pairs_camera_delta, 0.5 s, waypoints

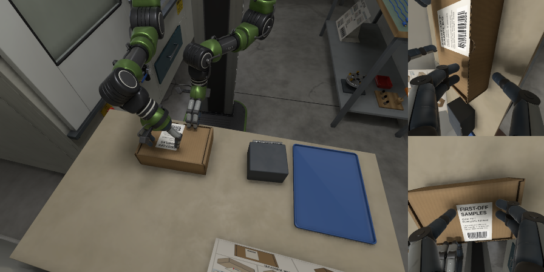R -135 21 684, 3 59 81, -98 -15 15, 72, tips 0 -45 146, 12 43 146, -12 44 147. L -34 -48 773, -13 98 17, 18 -15 97, 59, tips 0 39 146, 12 -38 147, -12 -38 147. Base. Camera 1472, -4 -58 -82

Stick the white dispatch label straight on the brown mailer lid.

R: position x=+4 y=-6 z=+14 rotation rx=+0.1 ry=-0.1 rz=-0.1 grip=+1 thumb thumb_x=+0 thumb_y=-1 thumb_z=-1 index index_x=+0 index_y=+0 index_z=+0 middle middle_x=+0 middle_y=+0 middle_z=+0 | L: position x=+6 y=+5 z=+7 rotation rx=+0.0 ry=+0.0 rz=-0.1 thumb thumb_x=+0 thumb_y=+1 thumb_z=+0 index index_x=+0 index_y=+0 index_z=+0 middle middle_x=+0 middle_y=+0 middle_z=+0 | base forward=+0 left=+0 turn_left=+0.0
